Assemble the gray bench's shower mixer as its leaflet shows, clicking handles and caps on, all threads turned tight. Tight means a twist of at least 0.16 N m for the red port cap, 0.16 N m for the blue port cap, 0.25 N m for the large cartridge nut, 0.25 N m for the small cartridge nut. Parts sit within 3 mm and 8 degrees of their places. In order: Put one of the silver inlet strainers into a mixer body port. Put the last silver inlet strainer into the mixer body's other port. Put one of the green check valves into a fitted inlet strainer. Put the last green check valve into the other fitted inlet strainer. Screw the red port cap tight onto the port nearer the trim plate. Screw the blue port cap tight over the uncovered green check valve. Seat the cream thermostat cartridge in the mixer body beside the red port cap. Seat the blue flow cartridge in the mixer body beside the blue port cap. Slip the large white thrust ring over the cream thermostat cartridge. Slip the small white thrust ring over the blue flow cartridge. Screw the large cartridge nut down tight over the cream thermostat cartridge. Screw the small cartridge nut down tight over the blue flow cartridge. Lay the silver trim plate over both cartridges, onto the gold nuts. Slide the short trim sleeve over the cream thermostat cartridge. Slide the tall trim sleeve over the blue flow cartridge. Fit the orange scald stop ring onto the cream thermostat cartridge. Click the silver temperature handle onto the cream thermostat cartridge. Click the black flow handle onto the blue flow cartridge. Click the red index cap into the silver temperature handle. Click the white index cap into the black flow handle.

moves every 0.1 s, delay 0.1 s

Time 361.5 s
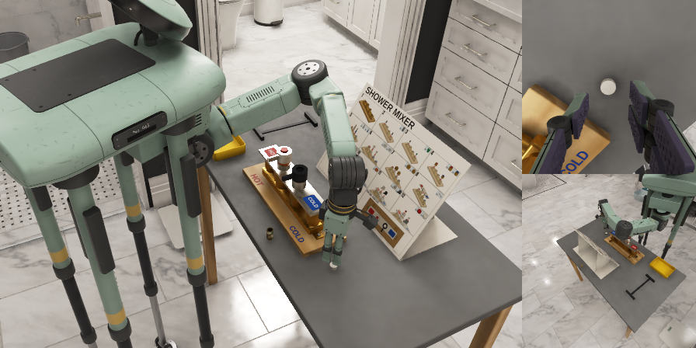C540 R546736465500600500458500409041e534672555

R500519500
R500523500500500500490
R500521500
R500515500
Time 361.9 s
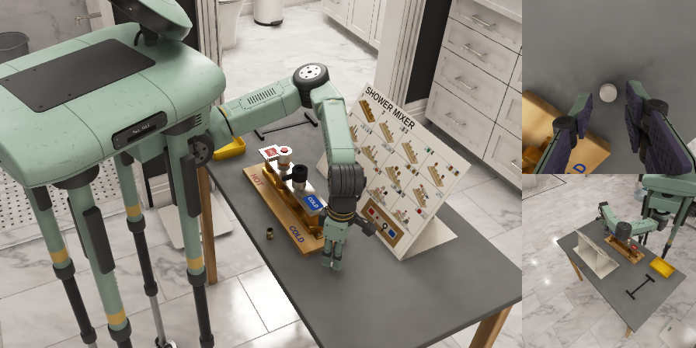C540 R546744465500600500458500409031e535676554

R500507500
hold
hold
R500500500500500500483
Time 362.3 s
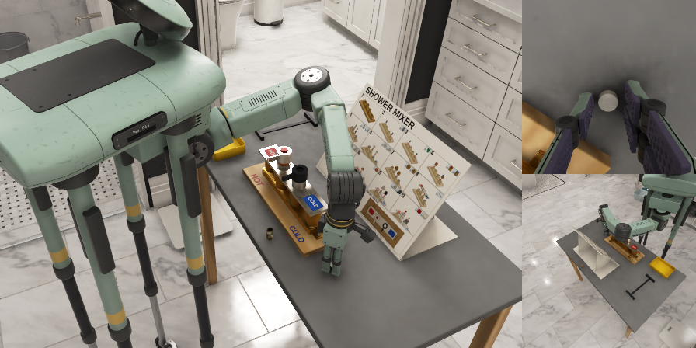C540 R546747465500600500458500409031e536677554

hold
hold
hold
hold
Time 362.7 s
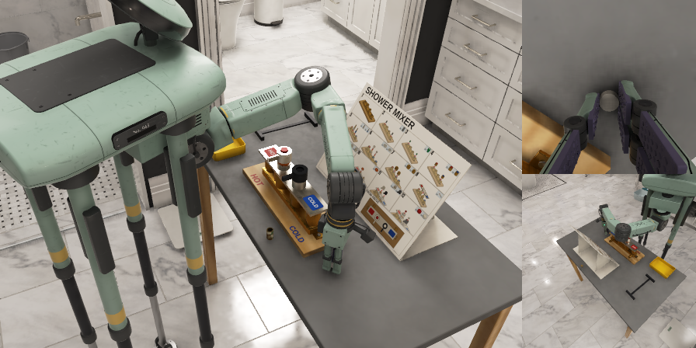C540 R546747465500600500458500409018e536677554

hold
R500500500500500500495
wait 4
R500492500
R500483501
R499467504
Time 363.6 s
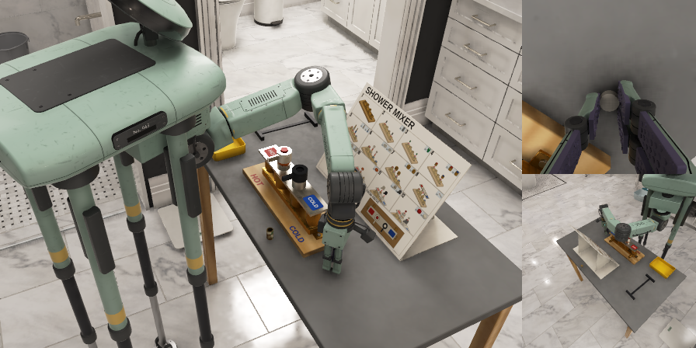C540 R546745465500600500458500409018e535675555

R496455508500499500500
R493448516500497500500
R490451524500495500500
R486455533500494500500e477482530
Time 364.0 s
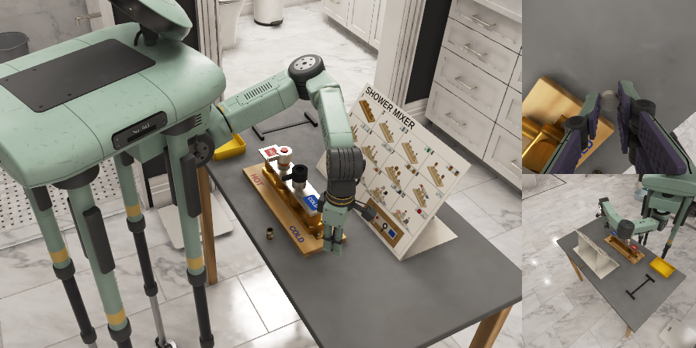C540 R544727470501600499460500408018e529666561

R483460540501493501500e474486535
R481466545501492501500e470489538
R481469548501492501500e466491539
R480471548501492501500e464494538
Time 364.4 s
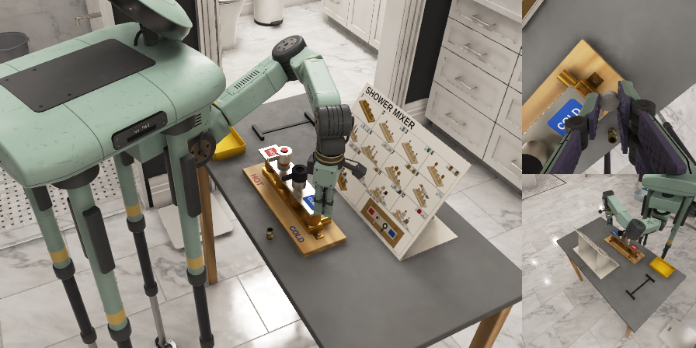C540 R538713484501600499468499405018e520662572

R480470548501492501500e462496536
R481473545501492501500e463498533
R482478542501492501500e465501529
R485493535501493501500
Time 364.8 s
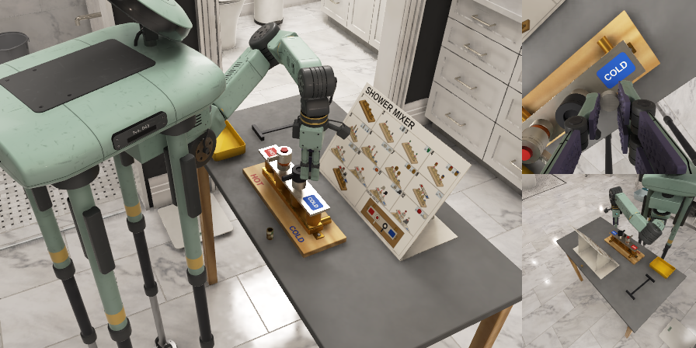C540 R530701502501600499479499402018e505660588

R490508525501496501500
R495518513501498501500
R498518505
R499512501
